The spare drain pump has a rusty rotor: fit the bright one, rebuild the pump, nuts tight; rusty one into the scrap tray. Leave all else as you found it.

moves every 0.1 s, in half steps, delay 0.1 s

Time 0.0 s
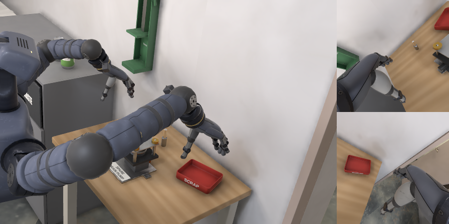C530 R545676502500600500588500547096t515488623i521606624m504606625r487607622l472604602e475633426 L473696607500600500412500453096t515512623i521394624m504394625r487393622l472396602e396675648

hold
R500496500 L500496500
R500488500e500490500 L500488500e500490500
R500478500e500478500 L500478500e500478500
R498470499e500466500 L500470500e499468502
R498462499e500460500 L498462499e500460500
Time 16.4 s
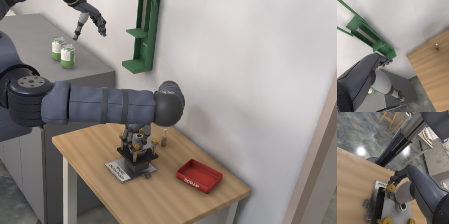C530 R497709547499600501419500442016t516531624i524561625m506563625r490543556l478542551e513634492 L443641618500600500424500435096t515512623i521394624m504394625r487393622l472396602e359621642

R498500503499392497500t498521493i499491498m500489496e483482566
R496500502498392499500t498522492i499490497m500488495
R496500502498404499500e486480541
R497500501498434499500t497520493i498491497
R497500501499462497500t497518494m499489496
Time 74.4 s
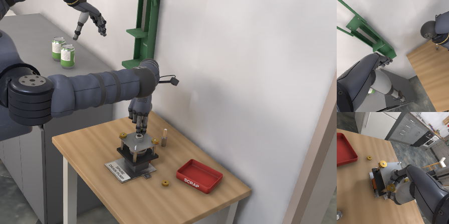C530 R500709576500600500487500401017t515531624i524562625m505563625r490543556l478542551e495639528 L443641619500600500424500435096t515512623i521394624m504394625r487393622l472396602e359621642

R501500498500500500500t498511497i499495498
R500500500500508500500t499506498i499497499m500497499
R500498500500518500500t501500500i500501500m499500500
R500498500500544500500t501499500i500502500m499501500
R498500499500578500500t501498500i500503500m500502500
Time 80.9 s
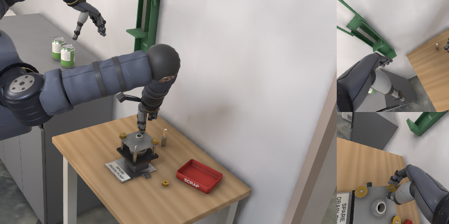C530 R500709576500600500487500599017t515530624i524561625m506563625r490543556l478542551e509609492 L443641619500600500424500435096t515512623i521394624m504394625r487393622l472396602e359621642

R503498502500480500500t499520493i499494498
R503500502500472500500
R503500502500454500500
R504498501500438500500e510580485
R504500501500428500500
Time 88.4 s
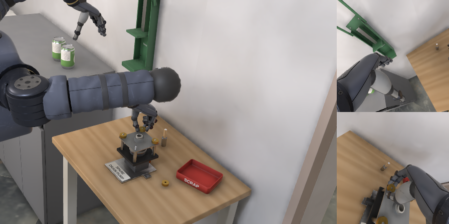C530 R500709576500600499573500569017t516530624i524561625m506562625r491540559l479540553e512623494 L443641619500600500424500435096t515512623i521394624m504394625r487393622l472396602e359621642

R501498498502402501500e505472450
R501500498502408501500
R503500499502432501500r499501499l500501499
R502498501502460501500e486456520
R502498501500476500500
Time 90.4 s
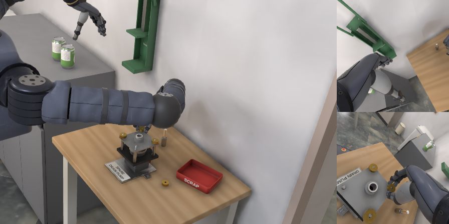C530 R500708576501600500412501547017t516530624i524561625m506563625r490543556l478542551e513639491 L443641618500600500424500435096t515512623i521394624m504394625r487393622l472396602e359621642

R501500503499394502500
R501500503500394500500e457504604
R501500503498394499500e451486600
R499500502498394499500
R498500503498394499500
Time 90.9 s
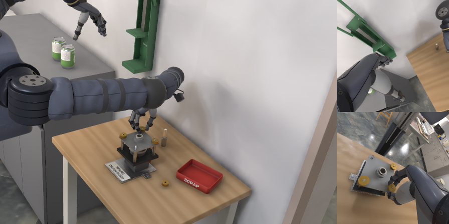C530 R500708576500600501417500444017t514531624i524561625m506563625r490543556l478542551e500640521 L443641618500600500424500435096t515512623i521394624m504394625r487393622l472396602e359621642

R498500503498394499500e463490554
R497500501498394499500
R497500501498404499500
R497498501498444499500
R497498501499480497500
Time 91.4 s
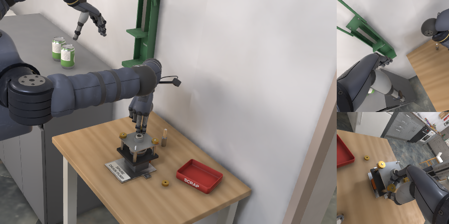C530 R500708576499600500486500401017t514531624i524561625m506563625r490543556l478542551e495637528 L443641619500600500424500435096t515512623i521394624m504394625r487393622l472396602e359621642

hold
hold
R496500499498512499500t500513496i499493498m500493498
R496500499498528499500t500504499i500498499m500498499
R496498499500560500500t500499500i500501500m500501500
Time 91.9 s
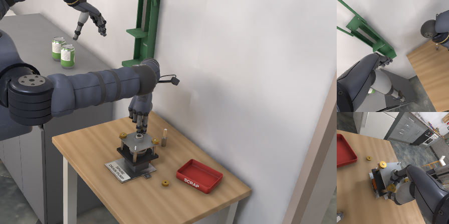C530 R500708576500600500479500402018t514530624i524561625m506564625r490543556l478542551e495637528 L443641619500600500424500435096t515512623i521394624m504394625r487393622l472396602e359621642

R497500501500590500500t500498500i500502500m500502500
R498500499499604502500t500497500i499503500m500503500
R499500497500606500500t500497500i499502500e536512447
R501500498500604500500i499501500
R501498498500604500500i500502500e546504420
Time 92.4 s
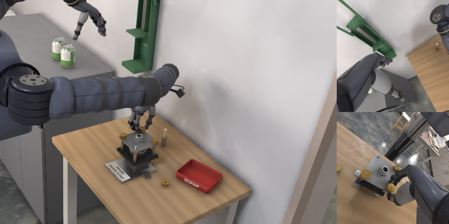C530 R500708576501600500414501449025t514527624i524565625m506568625r490543556l478542551e500642521 L443641619500600500424500435096t515512623i521394624m504394625r487393622l472396602e359621642

R502500497502604501500i500502500r500499501l500499501
R502500497502604501500r500499502e543496396
R501500496500604500500t501499500i500501500r500498504l500498504
R499498497500604500500r500499503l501497504e528484400
R498498499502600501500r500499506l501499505
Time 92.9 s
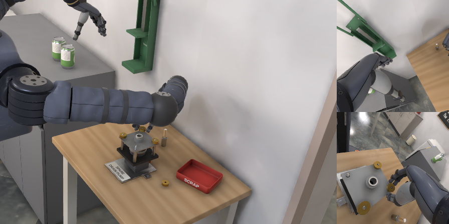C530 R500708576500600499415501553027t514526624i524568625m506568625r490541559l478540554e512641492 L443641619500600500424500435096t515512623i521394624m504394625r487393622l472396602e359621642

R498500499503596499500r500499505e513464429
R499500497501580498500r500499505l500500503
R498498499502560501500r500500502e502444480 Le500500500
R500500500502550501500r500500502l500500502
R499500502500550500500
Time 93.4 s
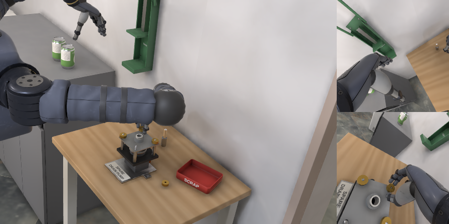C530 R500708576500600500464500593028t514525624i524568625m506568625r490540565l478539558e514631482 L443641618500600500424500435096t515512623i521394624m504394625r487393622l472396602e359621642

R497500501500548500500e493444517
R497500498500546500500e497474505
R497500498499544502500e504518488
R500500500500544500500e506542480
R504500501500548500500e505552486
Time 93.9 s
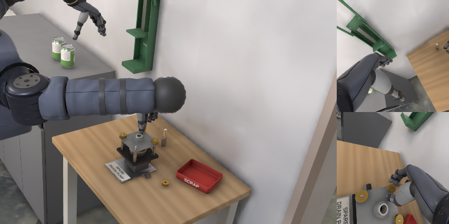C530 R499708576500600499507501600028t514525624i524568625m506568625r490540566l478539559e514623482 L443641619500600500424500435096t515512623i521394624m504394625r487393622l472396602e359621642

R503500499500564500500
R502500501500580500500
R499498502501592498500
R499500502500600500500e489524572
R499500502500604500500
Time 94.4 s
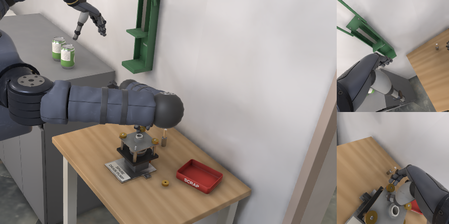C530 R500708576499600501577500564028t514525624i524568625m506568625r490540566l478539559e513636489 L443641618500600500424500435096t515512623i521394624m504394625r487393622l472396602e359621642

R499500502498606499500e478524589
R499502502497604501500
R498502499497604501500e468528582
R497504498497604501500e466506581
R497500501497604501500e463476582
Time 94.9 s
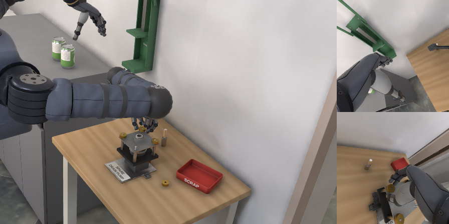C530 R500708576500600501596500471028t514525624i524568625m506568625r490540566l478539559e506642511 L443641619500600500424500435096t515512623i521394624m504394625r487393622l472396602e359621642

R500498500497606501500e464478570
R500498500500604500500e467488555
R500500500500576500500e476492539
R500500500500534500500
hold
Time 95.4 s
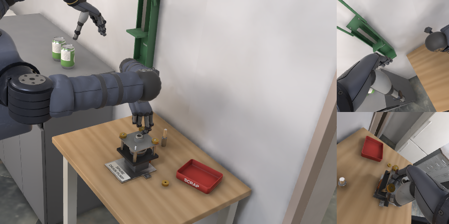C530 R500708576500600500551500414028t514525624i524568625m506568625r490540566l478539559e499638523 L443641619500600500424500435096t515512623i521394624m504394625r487393622l472396602e359621642

R501498498500500500500
Rt501499501i500499500m500499500
R500500500500498500500t501503501i500495500m500495500
R499498502500496500500t500504500
R500498500500492500500t500506500i500495500m500495500
R500498500500486500500t500502499i500499499m500499499
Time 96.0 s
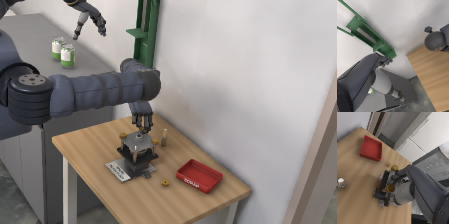C530 R500708576500600500552500415022t515528625i524564626m506564626r490540566l478539559e499638523 L443641619500600500424500435096t515512623i521394624m504394625r487393622l472396602e359621642

R500500500500462500500t501509498i499496499m500496498r500500499l501500499
R500500500500426500500t501517494i499492497m500492496r500500497l501500497
R500498500500402500500t501521493i499490497m500491496e527464460
R501498498500396500500r500500497
R501498498500396500500i498491497m499490496r500500497l500500498e529460444
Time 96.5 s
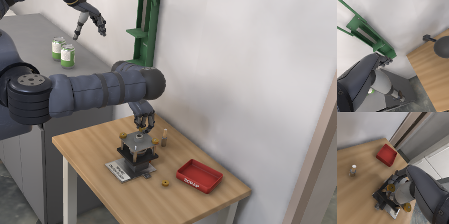C530 R500708576500600500592500460017t516530624i524562625m507563625r490540563l479540557e504632515 L443641619500600500424500435096t515512623i521394624m504394625r487393622l472396602e359621642

R501498498500396500500l500500498
R501498498500396500500r500500497l500501498e529468426
R501498498502396501500r500500497l501501498
R501498498502396501500e523482414
R501498498502396501500r500501497l500501498e515478423
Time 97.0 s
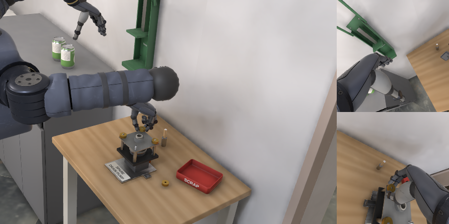C530 R500708576500600499589500546017t516530624i523562625m506563625r491540560l479540554e511625499 L443641619500600500424500435096t515512623i521394624m504394625r487393622l472396602e359620642

R503498499500402500500
R501500498500408500500e501466464
R501500498502420501500t500519493r499501499l500501499
R502498501502446501500
R502498501502466501500
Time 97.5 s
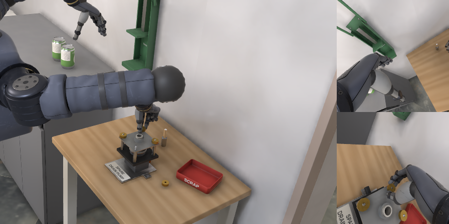C530 R500708576501600499515500599017t516531624i523562625m506563625r490542557l478542552e512614487 L443641619500600500424500435096t515512623i521394624m504394625r487393622l472396602e359621642

R502498501501474503500t499519494r500502499
R503498502500476500500e484464530
R503498502501476498500
R503498502501476498500
R503498502500474500500
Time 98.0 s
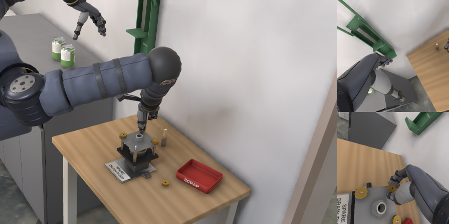C530 R500708576500600500490500599017t515530624i523561625m506562625r490543556l478542551e510611490 L442641619500600500424500435096t515512623i521394624m504394625r487393622l472396602e359621642

R503498502500472500500
R503500502500458500500e518598459
R503498502500442500500e514614469
R504498501500432500500t500521493i499493498m500492497e502604497
R504500501500418500500
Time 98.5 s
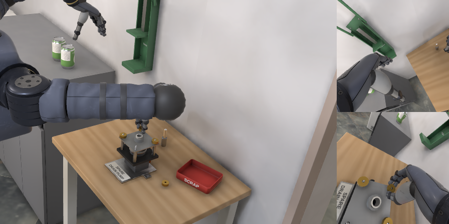C530 R499708576501600500451501587017t515529624i523561625m506562625r490543556l478542551e514636483 L443641618500600500424500435096t515512623i521394624m504394625r487393622l472396602e359621642

R503500502499404502500
R503500502499396502500
R502500504500394500500e475516597
R502500504500394500500
R501500503498394499500e459494605
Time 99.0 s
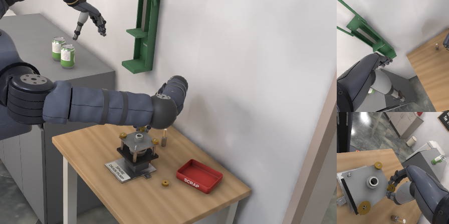C530 R500708576500600501401500514017t516530624i523562625m506563625r490543556l478542551e508644504 L443641618500600500424500435096t515512623i521394624m504394625r487393622l472396602e359621642

R499498502498394499500
R499496502498394499500e453488589
R499496502497394501500
R499494502497394498500e461482556
R497494501497396498500t499519494i499491497m500490496
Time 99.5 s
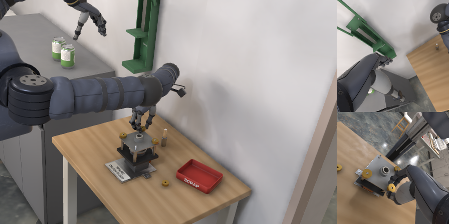C530 R500708576499600501435501424017t515531624i524562625m506563625r490543556l478542551e497640525 L443641619500600500424500435096t515512623i521394624m504394625r487393622l472396602e359621642

R497494501498400499500
R497496501498434499500e493480510
R498498499498474499500
hold
hold
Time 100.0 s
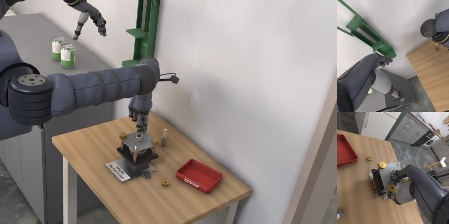C530 R500707576500600501488501401017t513531624i524562625m506564626r490543556l478542551e495636528 L443641619500600500424500435096t515512623i521394624m504394625r487393622l472396602e359621642

R498484499
R501470498498502499500
R519460496498506499500t502519494m500488495
R540460491500518500500e510502485
R546474490502550501500e510516485
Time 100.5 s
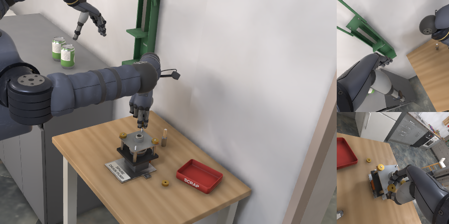C530 R503700576500600500485500401017t512531624i524561625m507564626r490543556l478542551e497634526 L443641619500600500424500435096t515512623i521394624m504394625r487393622l472396602e359620642

R541494490502582501500t504519494i498493498e508520488
R547500491502598501500e508520488
R557502491503600499500e511518484
R558510489503600499500e517518473
R554522489503598499500t504518494m499489495e523520463
